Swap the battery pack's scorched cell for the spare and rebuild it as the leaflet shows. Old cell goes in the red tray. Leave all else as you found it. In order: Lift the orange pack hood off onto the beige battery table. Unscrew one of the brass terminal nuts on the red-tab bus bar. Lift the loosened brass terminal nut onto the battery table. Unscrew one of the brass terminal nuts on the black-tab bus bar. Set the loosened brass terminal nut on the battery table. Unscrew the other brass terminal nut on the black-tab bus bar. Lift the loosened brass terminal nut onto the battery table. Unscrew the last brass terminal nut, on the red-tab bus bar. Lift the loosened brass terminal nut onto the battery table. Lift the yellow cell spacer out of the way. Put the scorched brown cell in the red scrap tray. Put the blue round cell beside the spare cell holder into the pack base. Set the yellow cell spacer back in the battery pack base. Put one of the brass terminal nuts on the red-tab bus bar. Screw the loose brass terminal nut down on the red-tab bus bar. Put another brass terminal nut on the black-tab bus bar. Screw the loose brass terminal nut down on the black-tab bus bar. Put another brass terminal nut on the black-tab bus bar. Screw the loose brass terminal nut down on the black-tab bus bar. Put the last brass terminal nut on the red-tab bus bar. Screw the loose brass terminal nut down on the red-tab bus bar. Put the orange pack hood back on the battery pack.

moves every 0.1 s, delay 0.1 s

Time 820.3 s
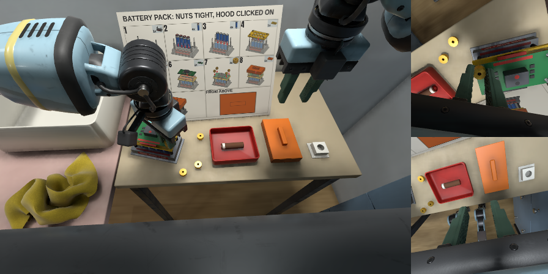C558 R543574318500600500600500505035e613537290 L476606312500600500430500572018e401537294 E497558

hold
L500500500500502500500
hold
hold
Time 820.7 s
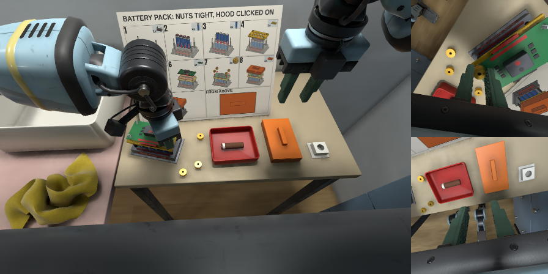C558 R543574318500600500600500505035e613537290 L476606312500600500455500589018e401537294 E497558

L500500500500476500514e500496500
L500500500500452500511
L500500500500443499500
L500500500500443499500
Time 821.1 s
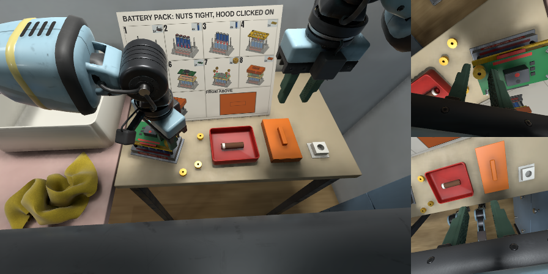C558 R543574318500600500600500505035e613537290 L476606312500600500420500560029e402536294 E497558

L500500500500442500500e500499500
L500500500500442500500
L500500500500443499500
L500500500500443499500e500499500
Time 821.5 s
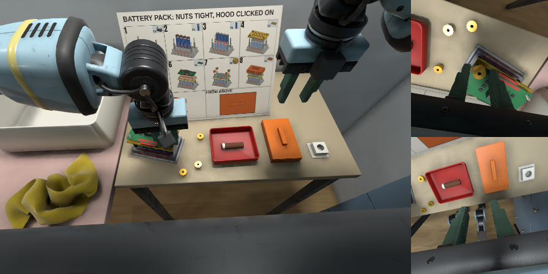C558 R543574318500600500600500505035e613537290 L476606312500600500402500478029e402537294 E497558

L500500500500443500500
L500500500500443500500
L500500500500442499500
L500500500500443499500e501499500
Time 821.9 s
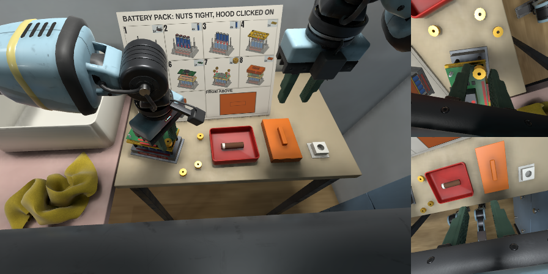C558 R543574318500600500600500505035e613537290 L476606312500600500453500412029e402537294 E497558

L500500500500443500500
L500500500500443500500
L500500500500443500500
L500500501501442500500e500499500
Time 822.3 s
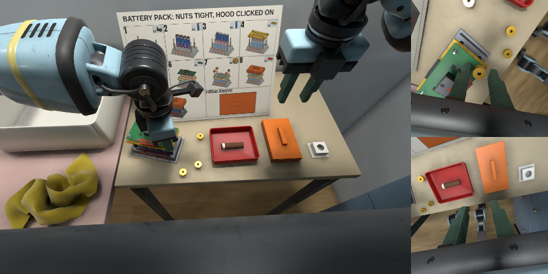C558 R543574318500600500600500505035e613537290 L476606312500600500537500407029e402538294 E497558

L500500500501443499500
L500500500500443499500
L500500500500442500500e502500501
L500500500500442500500
